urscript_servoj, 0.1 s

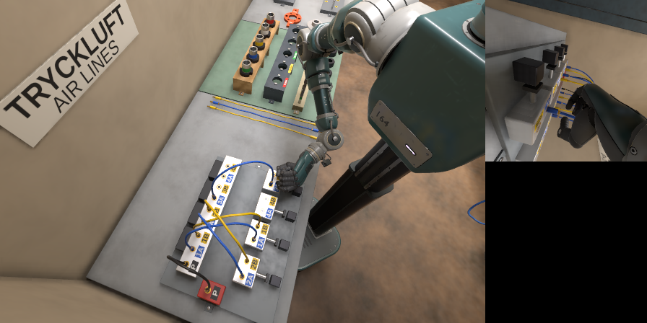R joints -22 50 -68 116 -91 -61 42, 235 -121 101, 82 -38 -43, 46 88 10, 7, tips 17 31 106, 18 63 108, 6 43 74, -10 40 66, -22 40 59. Torso joints 908. Base. Camera 476 132 821, -20 -43 -88, -92 40 2
servoj([-0.3898, 0.8656, -1.1845, 2.0297, -1.5912, -1.0571, 0.7382])
rq_move(236)
set_thumb([0.017, 0.031, 0.106])
set_index([0.018, 0.063, 0.108])
set_middle([0.006, 0.043, 0.074])
set_ring([-0.010, 0.040, 0.066])
set_little([-0.022, 0.040, 0.059])
set_torso([0.908])
set_base([0.000, 0.000, 0.0000])

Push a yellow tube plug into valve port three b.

servoj([-0.4472, 0.9294, -1.2014, 2.1044, -1.5916, -1.0740, 0.7364])
rq_move(237)
set_thumb([0.017, 0.031, 0.107])
set_index([0.017, 0.063, 0.108])
set_middle([0.006, 0.043, 0.073])
set_ring([-0.010, 0.041, 0.066])
set_little([-0.021, 0.039, 0.060])
set_base([0.000, 0.000, -0.0001])
